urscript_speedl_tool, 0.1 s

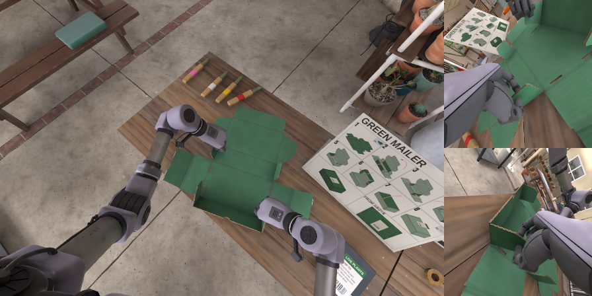R 157 754 59, 11 95 29, -93 0 36, 0, tips 15 38 108, 21 51 110, 5 44 67, -11 40 59, -27 38 54. L -22 766 303, 5 99 13, -94 1 35, 0, tips 16 -36 109, 21 -51 109, 5 -45 67, -11 -40 59, -27 -38 54. Base. Camera 811, 0 93 36, 100 0 0

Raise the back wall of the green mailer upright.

speedl(in_tool([-0.017, 0.002, 0.015, 0.00, 0.00, 0.00]), a=5) # right
rq_move(255) # right
set_thumb([0.000, 0.000, 0.000]) # right
set_index([0.000, 0.000, 0.000]) # right
set_middle([0.000, 0.000, 0.000]) # right
set_ring([0.000, 0.000, 0.000]) # right
set_little([0.000, 0.000, 0.000]) # right
speedl(in_tool([0.000, 0.000, 0.000, 0.00, 0.00, 0.00]), a=5) # left
rq_move(255) # left
set_thumb([0.000, 0.000, 0.000]) # left
set_index([0.000, 0.000, 0.000]) # left
set_middle([0.000, 0.000, 0.000]) # left
set_ring([0.000, 0.000, 0.000]) # left
set_little([0.000, 0.000, 0.000]) # left
set_base([0.000, 0.000, 0.00])
